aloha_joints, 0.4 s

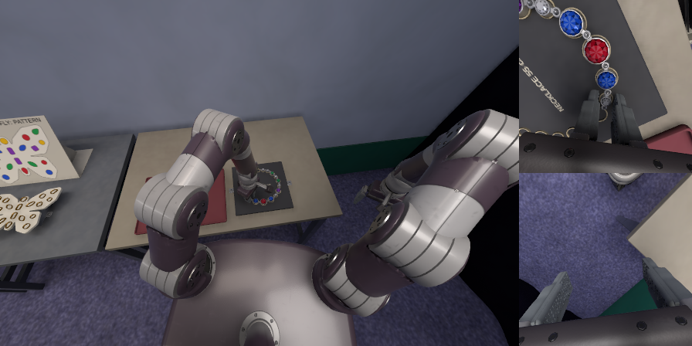R joints 37 17 28 109 0 26 -12, 327 -391 137, 0 1 -100, 43 91 0, 94. L joints -20 30 40 96 0 15 81, 381 74 33, -1 0 -100, -88 47 1, 20. Torso joints 747. Base. Camera 13 3 790, 55 4 -83, 7 -100 0
[-0.341, 0.519, 0.700, 1.670, 0.008, 0.261, 1.409, 0.21, 0.652, 0.299, 0.488, 1.900, 0.006, 0.458, -0.218, 1.00, 0.747, 0.000, 0.000, 0.000]

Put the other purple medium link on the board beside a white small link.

[-0.263, 0.410, 0.713, 1.773, -0.004, 0.249, 1.293, 0.32, 0.651, 0.299, 0.488, 1.900, 0.006, 0.458, -0.217, 1.00, 0.747, 0.000, 0.000, 0.000]
